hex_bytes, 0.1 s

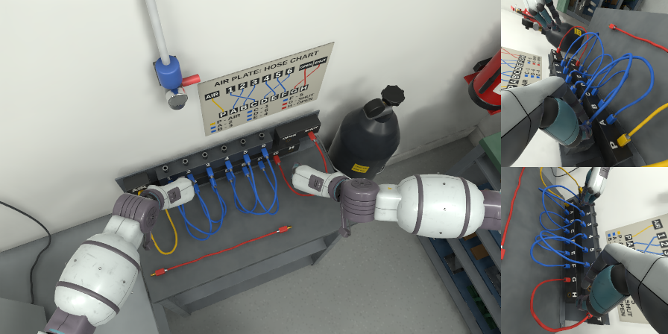R 195 1102 461, 14 81 57, -95 -4 30, 7, tips 21 38 153, 24 77 155, 8 54 93. L -202 1143 430, -30 81 50, -91 -9 -40, 0, tips 21 -44 153, 24 -74 154, 9 -56 78. Base. Camera 2059, 2 92 40, 100 -2 0

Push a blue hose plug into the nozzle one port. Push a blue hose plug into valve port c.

800800800800800800F168008008008008008008008008008027FE7E48017F27FFFFF7EC88782D7E677882E800800800800800800
